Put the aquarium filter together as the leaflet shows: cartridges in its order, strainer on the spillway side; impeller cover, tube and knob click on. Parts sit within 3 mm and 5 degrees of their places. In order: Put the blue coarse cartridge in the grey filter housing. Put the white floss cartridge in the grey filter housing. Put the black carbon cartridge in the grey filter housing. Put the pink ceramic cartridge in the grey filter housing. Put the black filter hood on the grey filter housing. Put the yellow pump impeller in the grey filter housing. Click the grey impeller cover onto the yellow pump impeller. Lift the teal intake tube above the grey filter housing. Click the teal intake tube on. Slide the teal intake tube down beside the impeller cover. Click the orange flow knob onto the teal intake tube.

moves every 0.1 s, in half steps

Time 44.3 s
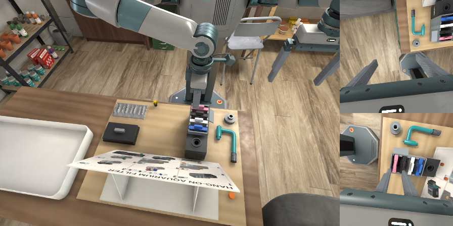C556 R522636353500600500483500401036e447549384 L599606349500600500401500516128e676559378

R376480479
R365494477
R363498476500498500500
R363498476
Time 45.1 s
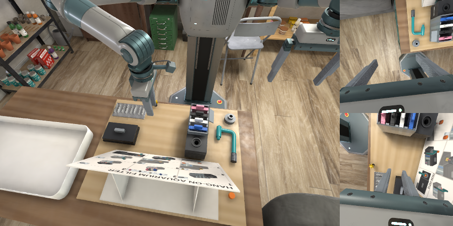C556 R478635344501600500484500401036e419553402 L599606349500600500401500516128e676559378

R363500478500498502500e448520547
R363502476e453520544
R367512477e460526536
R374532480e465536529
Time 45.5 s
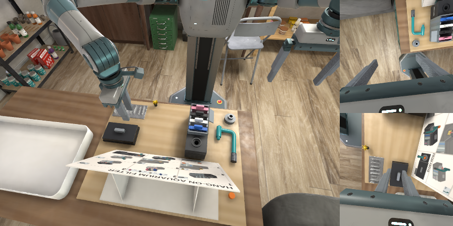C556 R456636340501600501485501401036e410556410 L599606349500600500401500516128e676559378

R395558482e473542519
R422580487e483546507
R452588493e491546498
R475580497e497538494
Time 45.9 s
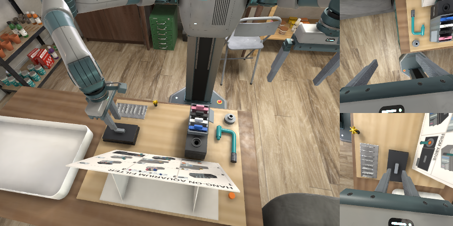C556 R443649338500600501485501401036e406563413 L599606349500600500401500516128e676559378

R490556500
R498530500
R500510502
hold
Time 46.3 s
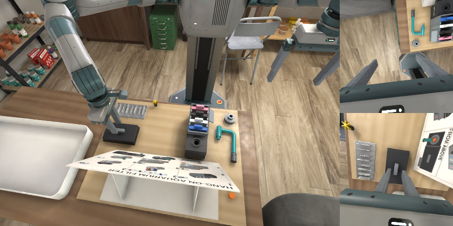C556 R443654337500600500485500401036e406566412 L599606349500600500401500516128e676559378

hold
hold
R503516504
R505534503
R505548505
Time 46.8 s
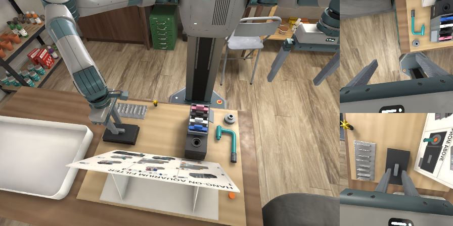C556 R443657338500600500485500401036e406567412 L599606349500600500401500516128e676559378

R505546503
R502532502
hold
hold
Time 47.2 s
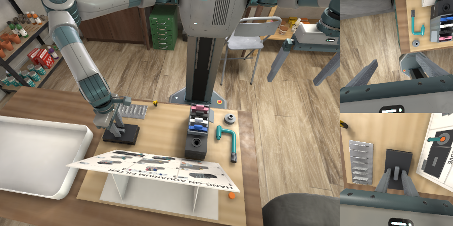C556 R443663338500600501485501401036e406571411 L599606349500600500401500516128e676559378

R500498502498500500464
hold
hold
hold
R500494502
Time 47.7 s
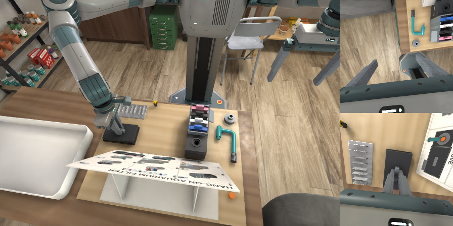C556 R443663338500600500485500401013e406571411 L599606349500600500401500516128e676559378

R500474502
R500448502500504500500
R500418502500516498500
R503398504502530500500
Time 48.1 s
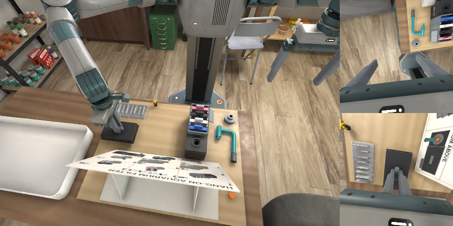C556 R443657338500600500482500402013e406568412 L599606349500600500401500516128e676559378

R507390503500540500500e507446505
R513394504500546500500e512444500
R529408504500548500500
R548426505502550500500
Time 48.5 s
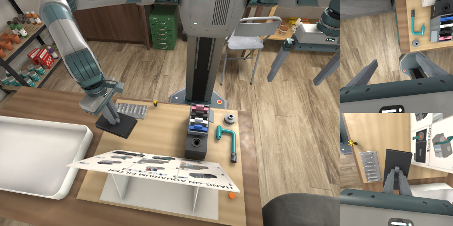C556 R445640338500600500459500409013e406559414 L599606349500600500401500516128e676559378

R573450506502550500500
R591468507500550500500
R605482508500550500500
R614488508500550500500e550474456
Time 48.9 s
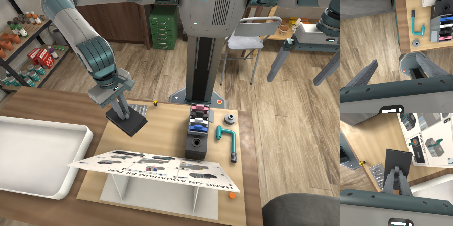C556 R458633339500600500435500424013e411554409 L599606349500600500401500516128e676559378

R616492510500550498500e556472452
R616494510500548498500e561474449
R616494510500548498500
R616494510500550500500
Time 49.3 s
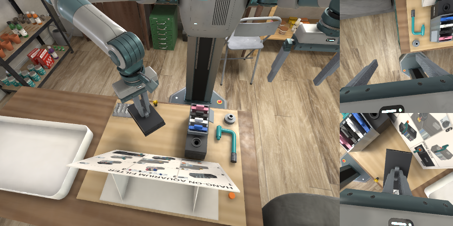C556 R477633340500600500416500445013e421549402 L599606349500600500401500516128e676559378

R616492508500550500500
R616492508500550500500
R616492508500550498500
R618494510500550498500
